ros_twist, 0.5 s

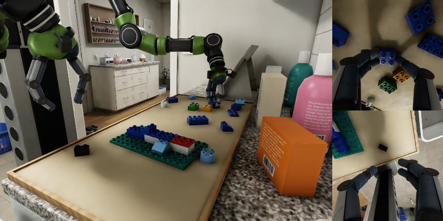R 397 -219 143, 0 0 -100, -25 -97 0, 43, tips 0 -31 145, 12 30 147, -12 29 147. L 588 320 34, -3 3 -100, 64 -76 -4, 30, tips 0 24 145, 12 -23 146, -12 -23 146. Base. Camera 793 -476 251, -46 84 -30, 88 48 0

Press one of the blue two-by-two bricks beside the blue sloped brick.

right_twist: {linear: {x: 0.000, y: 0.000, z: 0.000}, angular: {x: 0.00, y: 0.00, z: 0.00}}
right_gripper: {position: 0.044}
right_thumb: {thumb_x: 0.000, thumb_y: 0.000, thumb_z: 0.000}
right_index: {index_x: 0.000, index_y: 0.000, index_z: 0.000}
right_middle: {middle_x: 0.000, middle_y: 0.000, middle_z: 0.000}
left_twist: {linear: {x: -0.001, y: -0.002, z: 0.034}, angular: {x: 0.00, y: 0.00, z: -0.02}}
left_gripper: {position: 0.011}
left_thumb: {thumb_x: 0.000, thumb_y: -0.037, thumb_z: -0.014}
left_index: {index_x: 0.000, index_y: 0.033, index_z: -0.009}
left_middle: {middle_x: 0.000, middle_y: 0.033, middle_z: -0.011}
cmd_vel: {linear: {x: 0.000, y: 0.000}, angular: {z: 0.000}}
